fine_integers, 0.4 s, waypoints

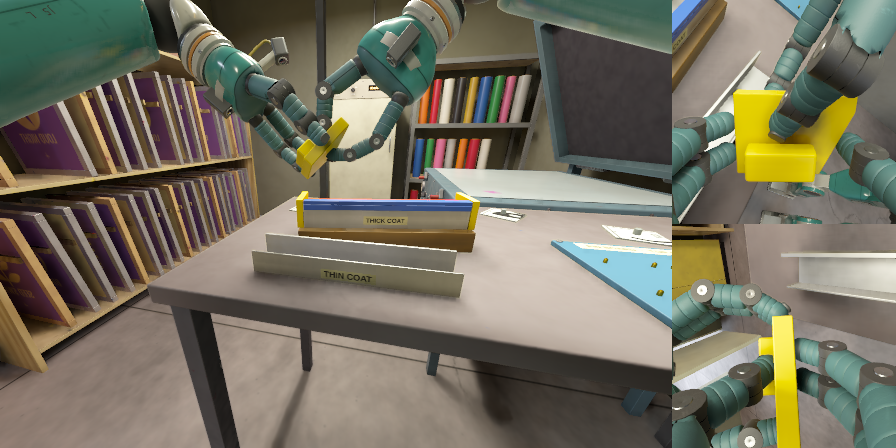R 519 6 207, 3 66 -75, -16 -74 -65, 6, tips 0 -11 145, 12 12 147, -12 12 146. L 513 28 200, -16 -75 -64, -89 -17 42, 67, tips 0 45 145, 12 -40 147, -12 -40 146. Base. Head 0 20. Camera 201 0 216, 94 0 -34, 0 -100 0
51930,613,20691,-24134,2035,320,637,0,-1145,14471,1151,1210,14667,-1152,1195,14645,51285,2794,19977,18952,-12994,4095,6731,0,4453,14517,1151,-4011,14652,-1152,-3965,14627,0,0,0,-16,3495

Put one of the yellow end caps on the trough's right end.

51930,413,20691,-24126,2030,315,0,0,1574,12744,1152,-1227,13456,-1151,-1317,13372,52091,6593,23177,18975,-12967,4061,8150,0,4968,14516,1152,-4901,14652,-1151,-4900,14629,-7,19,2,-32,3490
